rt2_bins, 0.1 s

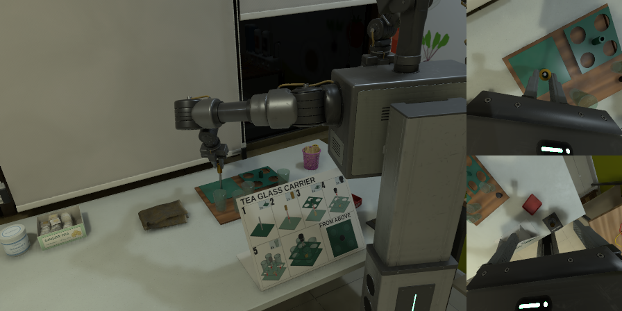R 380 -72 491, 0 0 -100, 0 -100 0, 110. L 542 530 147, 35 -12 -93, -33 -95 0, 21. Base. Camera -916 509 913, 90 -3 -44, -7 -100 -7

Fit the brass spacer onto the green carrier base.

0 128 128 128 128 128 128 0 128 128 115 128 128 128 254 128 128 128
